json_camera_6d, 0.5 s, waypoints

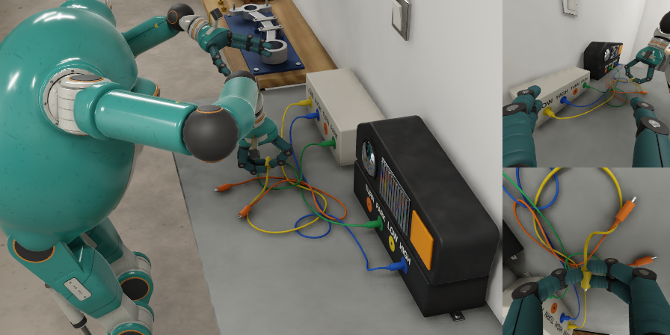R 38 0 1833, 24 68 70, -97 18 16, 4, tips 0 -12 129, 12 9 130, -12 11 131. L -11 -264 2058, 73 53 -44, -68 45 -58, 126, tips 0 75 145, 12 -74 147, -12 -74 147. Base. Camera 1097, -4 -83 -55
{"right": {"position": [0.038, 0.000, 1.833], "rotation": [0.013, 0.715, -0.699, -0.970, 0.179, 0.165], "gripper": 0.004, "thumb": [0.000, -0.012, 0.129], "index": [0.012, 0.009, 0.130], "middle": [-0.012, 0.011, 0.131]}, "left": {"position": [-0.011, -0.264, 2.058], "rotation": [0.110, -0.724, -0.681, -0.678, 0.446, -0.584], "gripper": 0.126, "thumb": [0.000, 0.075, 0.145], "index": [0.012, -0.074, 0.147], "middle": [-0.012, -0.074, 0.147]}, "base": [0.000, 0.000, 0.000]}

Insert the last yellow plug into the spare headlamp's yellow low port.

{"right": {"position": [0.103, 0.057, 1.744], "rotation": [-0.509, 0.698, -0.504, -0.795, -0.157, 0.586], "gripper": 0.000, "thumb": [0.000, 0.012, 0.110], "index": [0.012, -0.010, 0.117], "middle": [-0.012, -0.011, 0.116]}, "left": {"position": [-0.011, -0.264, 2.058], "rotation": [0.111, -0.724, -0.681, -0.678, 0.446, -0.584], "gripper": 0.126, "thumb": [0.000, 0.075, 0.145], "index": [0.012, -0.074, 0.147], "middle": [-0.012, -0.074, 0.147]}, "base": [0.000, 0.000, 0.000]}
